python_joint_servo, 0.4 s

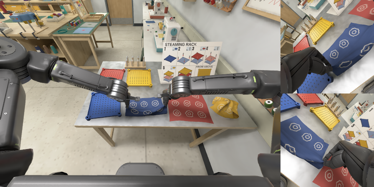R joints 99 47 -114 125 60 -67 83, 444 -139 101, -22 -1 -97, 97 5 -22, 0, tips 7 33 105, 15 41 105, 5 38 53, -8 36 47, -18 35 43. L joints 108 29 -125 122 62 -60 99, 437 72 88, -22 1 -97, -97 5 22, 0, tips 13 -33 105, 14 -43 106, 5 -38 52, -9 -36 47, -18 -35 43. Torso joints 700. Base. Head 0 50. Camera 131 0 566, 64 0 -77, 0 -100 0
right.servo_j([1.737, 0.827, -1.991, 2.181, 1.051, -1.171, 1.445])
right.gripper.move(0.000)
right.move_thumb(0.007, 0.033, 0.105)
right.move_index(0.015, 0.041, 0.105)
right.move_middle(0.005, 0.038, 0.053)
right.move_ring(-0.008, 0.036, 0.047)
right.move_little(-0.018, 0.035, 0.043)
left.servo_j([1.883, 0.508, -2.186, 2.127, 1.085, -1.055, 1.729])
left.gripper.move(0.000)
left.move_thumb(0.013, -0.033, 0.105)
left.move_index(0.014, -0.043, 0.106)
left.move_middle(0.005, -0.038, 0.052)
left.move_ring(-0.009, -0.036, 0.047)
left.move_little(-0.018, -0.035, 0.043)
torso.move(0.700)
base.move(0.000, 0.000, 0.000)
head.move(0.002, 0.874)

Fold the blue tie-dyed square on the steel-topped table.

right.servo_j([1.706, 0.782, -1.980, 2.042, 1.049, -1.116, 1.375])
right.move_thumb(0.014, 0.048, 0.099)
right.move_index(0.017, 0.028, 0.099)
right.move_middle(0.005, 0.038, 0.052)
right.move_ring(-0.009, 0.036, 0.047)
right.move_little(-0.017, 0.034, 0.043)
left.servo_j([1.851, 0.488, -2.189, 2.004, 1.078, -1.006, 1.659])
left.move_thumb(0.014, -0.047, 0.099)
left.move_index(0.017, -0.029, 0.100)
left.move_middle(0.005, -0.037, 0.053)
left.move_little(-0.018, -0.034, 0.044)
